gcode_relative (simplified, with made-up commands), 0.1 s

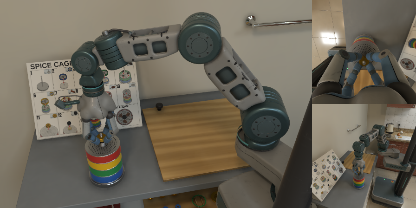R 376 488 172, 0 -1 -100, 74 -68 0, 23, tips 0 -21 157, 21 0 157, 0 21 157, -21 0 157. Base. Camera -318 449 744, 81 -16 -56, -20 -98 -1

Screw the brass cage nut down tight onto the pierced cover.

G91 G1 X0.8 Y0.0 Z0.0 A0.0 B0.2 C-11.7 S8.0
